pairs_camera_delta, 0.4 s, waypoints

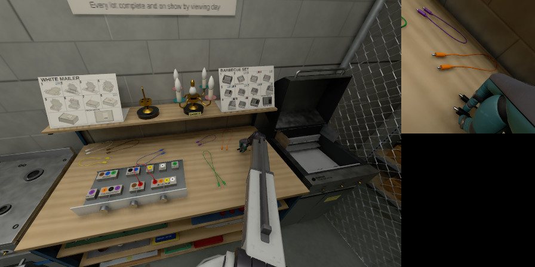R 326 133 1126, 2 82 57, -35 -53 77, 0, tips 15 40 122, 17 61 122, 7 33 75, -8 29 66, -16 31 57. Base. Camera 825, 0 -79 -61

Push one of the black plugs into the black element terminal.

position x=-2 y=-18 z=-16 rotation rx=-0.5 ry=+1.3 rz=+1.6 thumb thumb_x=+1 thumb_y=+12 thumb_z=-5 index index_x=+1 index_y=-9 index_z=-2 middle middle_x=+0 middle_y=-1 middle_z=-5 ring ring_x=+0 ring_y=+0 ring_z=-2 little little_x=+1 little_y=+0 little_z=+1 | base forward=+0 left=+0 turn_left=+0.0
